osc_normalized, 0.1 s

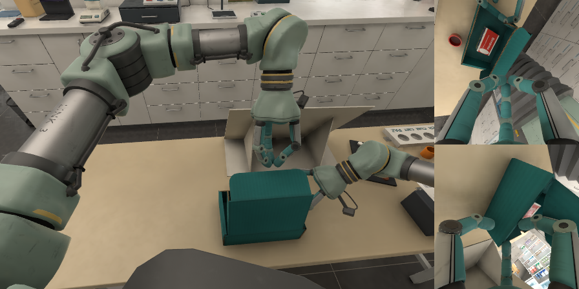R 474 -122 62, -22 69 -69, -21 65 72, 45, tips 0 -30 133, 26 15 132, -26 15 133. L 419 -28 273, -41 -13 -90, -16 -97 21, 4, tips 0 12 146, 9 -3 146, -7 -6 146. Base. Camera 104 18 623, 68 16 -71, 23 -97 0

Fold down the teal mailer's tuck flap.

[0.001, 0.003, 0.014, 0.007, 0.002, 0.003, 0.35, 0.000, 0.000, 0.000, 0.000, 0.000, 0.000, 0.000, 0.000, 0.000, -0.025, -0.008, -0.023, 0.039, -0.100, -0.001, 0.18, 0.000, 0.038, -0.002, 0.029, -0.020, -0.003, -0.031, -0.016, -0.003, 0.000, 0.000, 0.000]
